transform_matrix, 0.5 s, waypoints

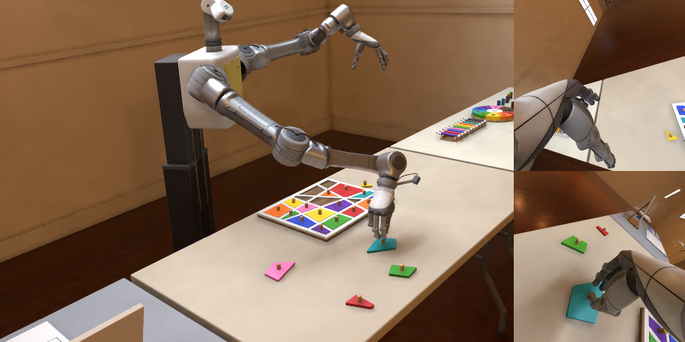R 708 -377 49, 0 0 -100, -34 -94 0, 21, tips 15 32 134, 26 68 135, 7 69 135, -11 44 71. L 625 265 477, 0 0 -100, -100 0 0, 104, tips 9 10 133, 25 -112 135, 7 -113 135, -11 -113 131. Base. Camera 740 -1994 892, -25 90 -35, 97 24 -7
right matrix: 0.941 -0.339 -0.002 0.708 -0.339 -0.941 -0.002 -0.377 -0.001 0.003 -1.000 0.049; gripper: 0.021; thumb: 0.015 0.032 0.134; index: 0.026 0.068 0.135; middle: 0.007 0.069 0.135; ring: -0.011 0.044 0.071
left matrix: 0.000 -1.000 -0.002 0.625 -1.000 0.000 0.000 0.265 0.000 0.002 -1.000 0.477; gripper: 0.104; thumb: 0.009 0.010 0.133; index: 0.025 -0.112 0.135; middle: 0.007 -0.113 0.135; ring: -0.011 -0.113 0.131
base: 0.000 0.000 0.000

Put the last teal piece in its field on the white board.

right matrix: 0.941 -0.338 -0.002 0.708 -0.338 -0.941 -0.003 -0.377 -0.001 0.003 -1.000 0.025; gripper: 0.006; thumb: 0.017 0.039 0.134; index: 0.026 0.060 0.135; middle: 0.007 0.058 0.136
left matrix: 0.000 -1.000 -0.002 0.625 -1.000 0.000 -0.001 0.265 0.001 0.002 -1.000 0.476
